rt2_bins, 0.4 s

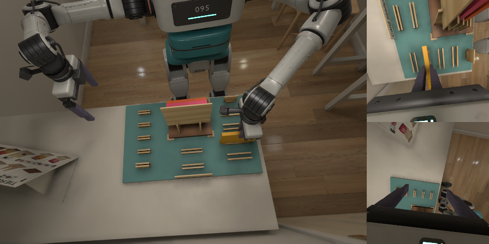R 374 -429 263, -1 0 -100, -100 6 1, 128. L 530 92 131, 0 0 -100, -100 6 0, 13. Base. Camera 761 -97 888, -38 -3 -93, 12 99 -8

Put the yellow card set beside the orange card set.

0 128 128 128 128 128 128 0 116 129 185 128 128 128 238 128 128 128
